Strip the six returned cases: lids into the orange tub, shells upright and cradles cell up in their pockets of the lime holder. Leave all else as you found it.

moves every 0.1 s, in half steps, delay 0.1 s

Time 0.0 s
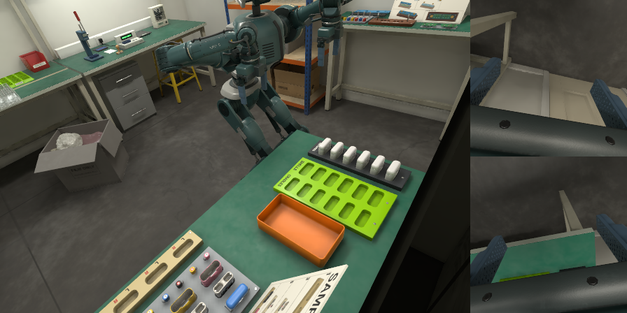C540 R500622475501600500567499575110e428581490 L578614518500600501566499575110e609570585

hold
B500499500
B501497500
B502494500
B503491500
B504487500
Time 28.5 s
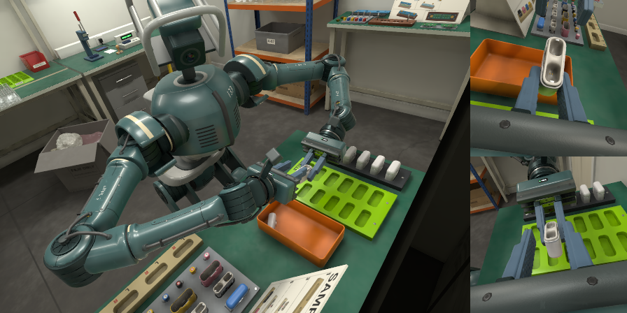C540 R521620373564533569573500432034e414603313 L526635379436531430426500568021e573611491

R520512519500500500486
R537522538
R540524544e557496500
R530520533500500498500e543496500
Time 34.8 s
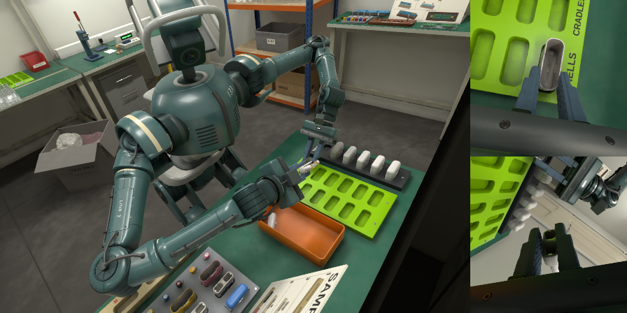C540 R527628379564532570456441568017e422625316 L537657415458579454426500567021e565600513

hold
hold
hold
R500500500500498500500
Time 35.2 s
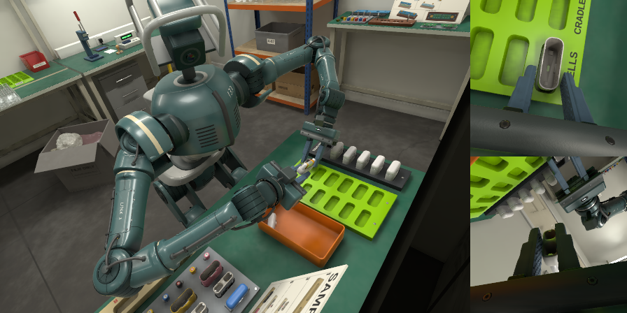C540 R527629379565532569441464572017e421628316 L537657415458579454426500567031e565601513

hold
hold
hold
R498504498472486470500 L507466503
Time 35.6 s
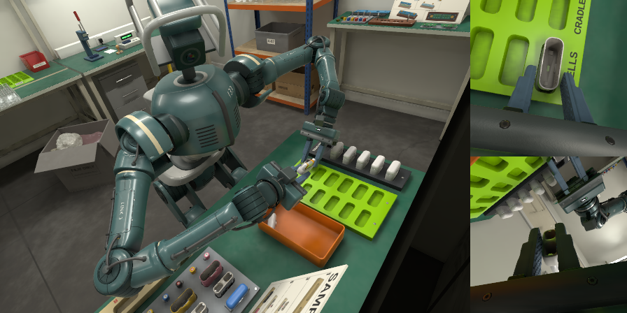C540 R527629379564532570440464572017e422628316 L537657415458579454426500567031e565601513

R497508496449474444500e497518507 L512430500498500502500
R497506496459480454500 L503406471491500508500
L489402437484500515500
L478404412481502518500
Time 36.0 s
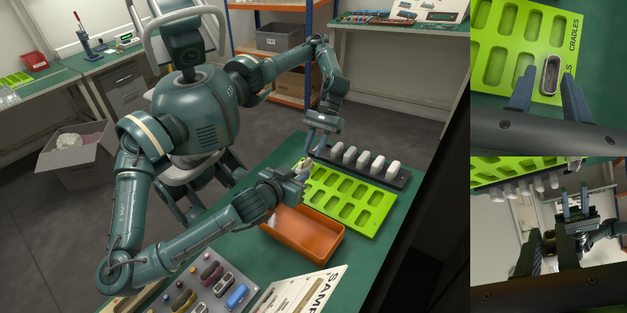C540 R526630378564532569427500568017e421630317 L538643412456575451426500567031e564598514

R500502500500500500500 L477406405479502518500
L476418413481500518500e523474435
L480428422482500515500e518480444
L485444440484500513500e512486453
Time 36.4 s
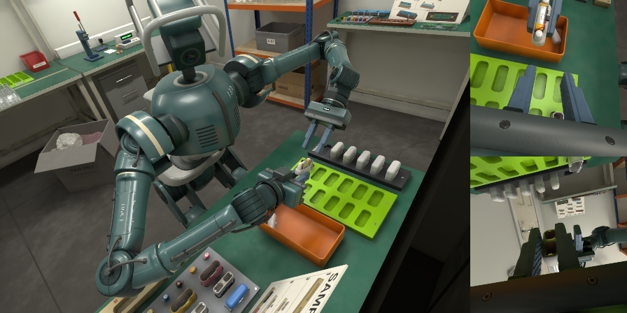C540 R526631378565532569427501568017e421631317 L533625393447562443427500568031e570593500

L488456453488500510500
R500500500 L493476475
L496490491
hold
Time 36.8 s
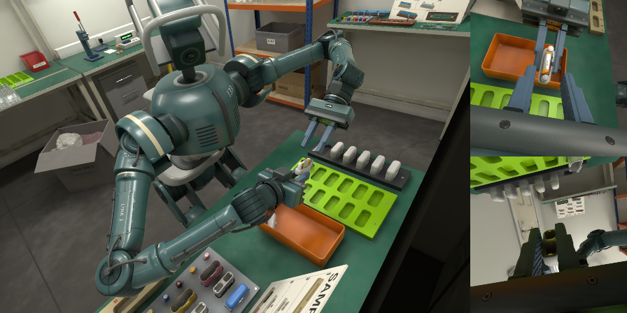C540 R526630378564532569427501568017e421630317 L531617385443555439427500568031e572591492

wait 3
L502502500
hold
hold
L500500502
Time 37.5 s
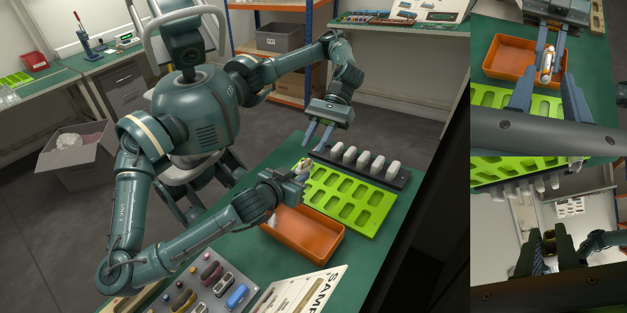C540 R526630378564532569427501568017e421630317 L531617385444555438427501568031e572591492

hold
hold
L490516490498500500497
L482530481
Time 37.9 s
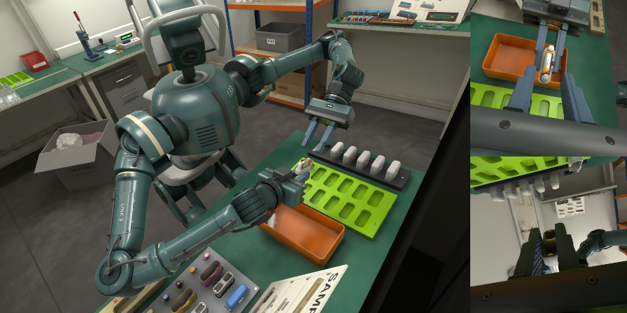C540 R526630378564532569427501568017e421630317 L531617385444555438426501568031e572591493

L482534479498500502496
L487524484
L493514493
L498504498500498500497
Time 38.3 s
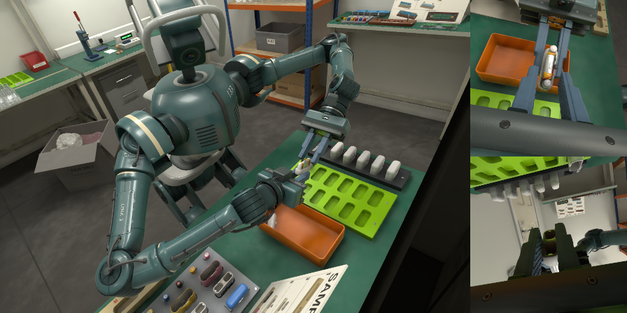C540 R526630378564532569427501568017e421630317 L528623381443554438427501568026e573593489

hold
L500500500500500500497
hold
L500500500500500500497
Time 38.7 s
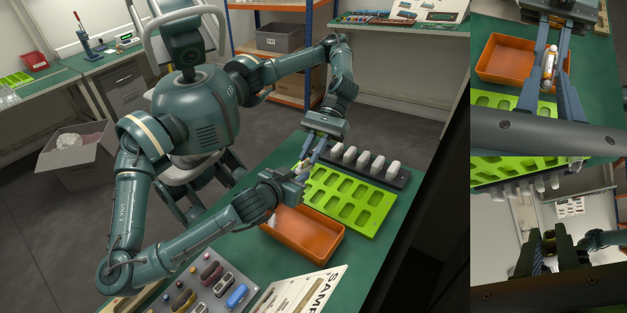C540 R526630378565532569427501568017e421630317 L528624381443554438426500567020e573593489

hold
L500500500500500500497
hold
L500500500500500500497
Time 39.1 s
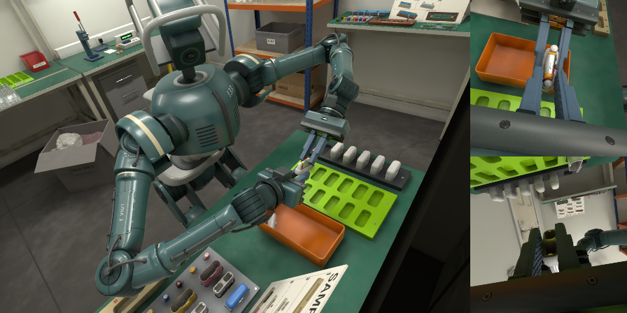C540 R526630378564532569427501568017e421630317 L528624381443554437426501567015e573593489

hold
L500500500500500500497
hold
hold
R500500500500500500519
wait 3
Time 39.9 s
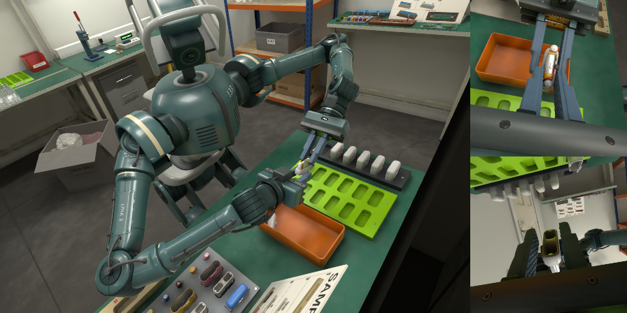C540 R526630378564532569426501568032e421630317 L528624381443554437426501567015e573593489

hold
hold
R490498492
R477496476
R465494464 L506508511502500498500
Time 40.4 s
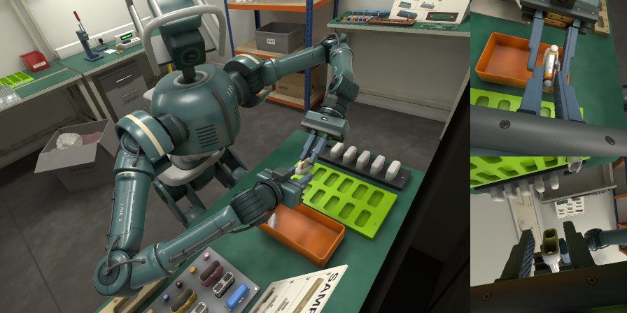C540 R525630377564532569426501568036e420630317 L528624381443554437426501567015e573593489

R462494460 L516526534503500495500
R470492469515506516500 L513552550510500490500
R485490484543520545500 L492576556520500484500
R495488495561532568500e494468491 L474584549525500479500
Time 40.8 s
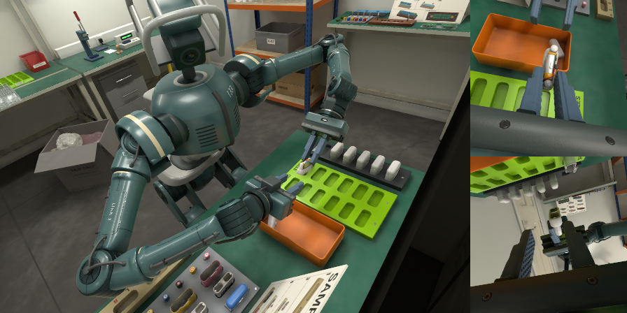C540 R518629370564532570429490570036e411629317 L530631389446560440426501567015e572594494

R498486498568536575500e494462489 L469578544524500477500e499478492
R498486498571536577500e494464491 L472566536521500480500e501476484
R498486498571536577500e497468492 L477554529518500485500
R500490498556528561500e497476494 L484536521512500490500
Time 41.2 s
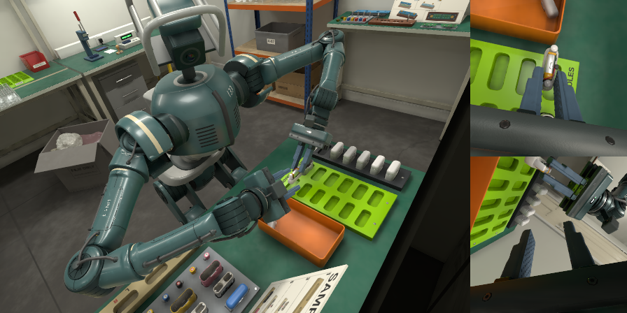C540 R518626369564532569470427562036e410622316 L524646397456575451426501567015e572591494

R500494500530514531500 L492516512
L498502502502500500500
hold
hold
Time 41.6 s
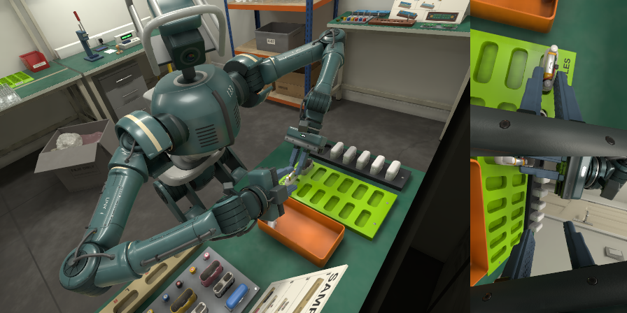C540 R518625369564532570492413548036e410619315 L522650399459579454426500567015e572590492

R498496498528514530500 L500512502
R498490498556528561500 L502524502498500502500
R498486498568534575500 L502532502
R498486498571536577500e495464495 L502532502
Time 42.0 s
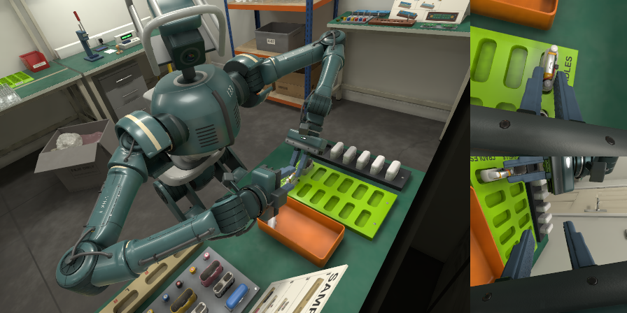C540 R517624369564532570522405524036e409617315 L522653399458578454426500567015e572591492

R498486498571536577500e493462495 L500524500
R498486498566534572500e495464497 L500516500498500500513
R500492498543520545500e498482498
R500498500515508518500e500496500
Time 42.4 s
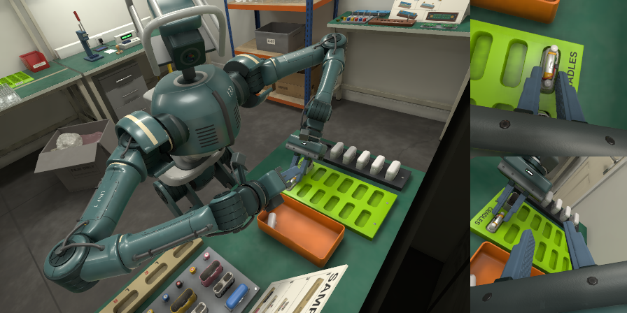C540 R517621368565532569565430472036e408610314 L522657399458578453426500567023e573594491

hold
hold
R500500500
hold
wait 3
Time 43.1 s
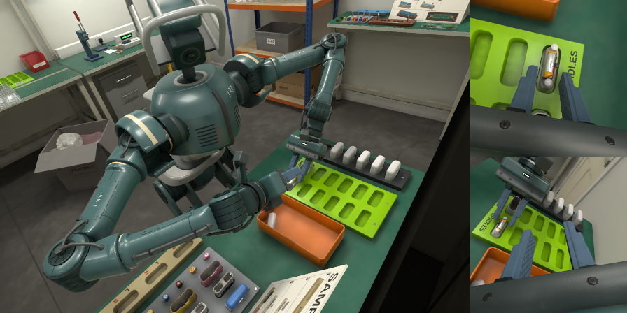C540 R517621368564532569567432469036e408610314 L522657399458577453426500567028e573594492

L500500498
hold
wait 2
R498494500530514529500 L505466507500500500504
R498490498558528561500 L517436517
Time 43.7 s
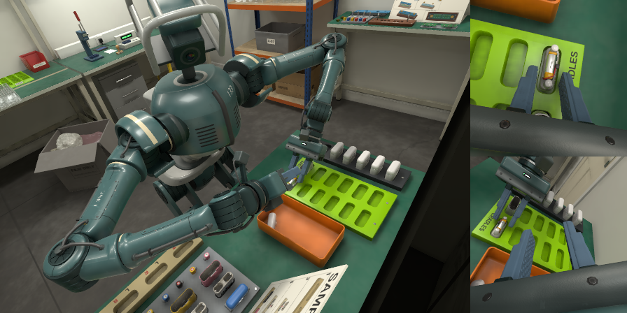C540 R517621368564532569568434468036e408610314 L522657399457578453426500567028e573594491

R498486498571534577500 L545430537502500498500
R500486498566532572500 L573450554
R500492498541522546500e498474498 L591478567
Re498484498 L600498571
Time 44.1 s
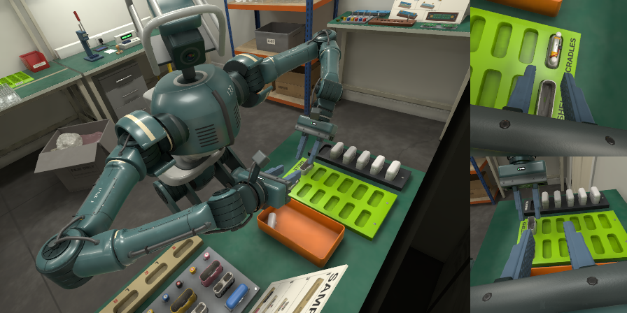C540 R517618368564532570575495434036e408605313 L533644408458578454426500567032e569593504

L603508573502500500500
L602510571
L593510565
L581510557502500498500
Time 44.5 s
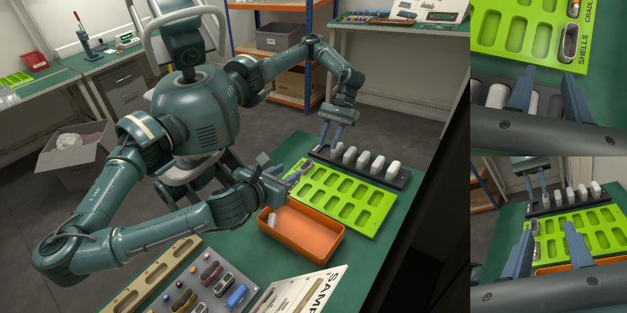C540 R516618368565532569573499432036e407603314 L554645422458578454426500567032e561600519

L563508546
L549506534
L528504519502500500500
hold
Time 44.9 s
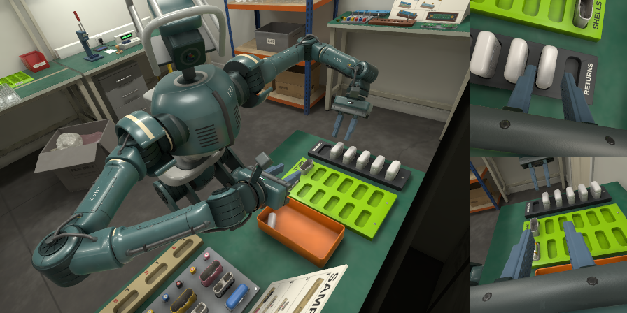C540 R516618368565532569573499432036e407603314 L566647431459578454426501567032e558602524

hold
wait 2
L497526494
L494550491
L493556493
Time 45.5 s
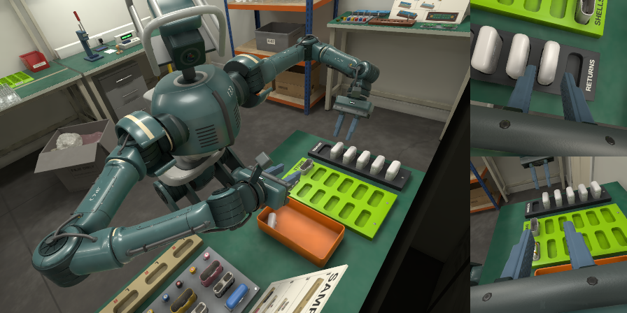C540 R516618368565532569573499432036e407603314 L566648431459579454426500567032e558602524

L495542495
L497524496
L500510498500500500468
hold
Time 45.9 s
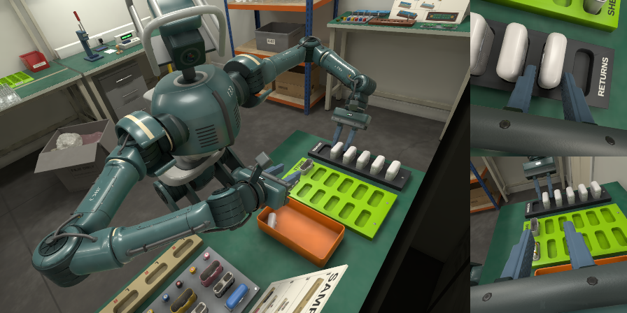C540 R517618368565532569573499432036e407603314 L565657430458579454426500567032e559603522

hold
hold
hold
hold
R513506514500500502500 L500466500
